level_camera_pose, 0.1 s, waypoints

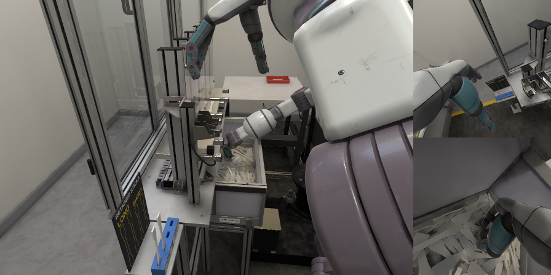R 119 960 1361, 10 99 1, -22 1 98, 0, tips 24 43 133, 28 70 135, 9 55 83. L 45 132 522, 0 100 0, 100 0 4, 119, tips 21 14 152, 30 -130 154, 6 -130 154. Base. Camera 984, -1 50 87, 100 3 0
R530740590510599501478501598000t500500500i500500500m500500500 L511533380500600500600500504119t500500500i500500500m500500500 B500500500

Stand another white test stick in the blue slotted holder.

R536738591t500502499i500497499m500500499 L511533381
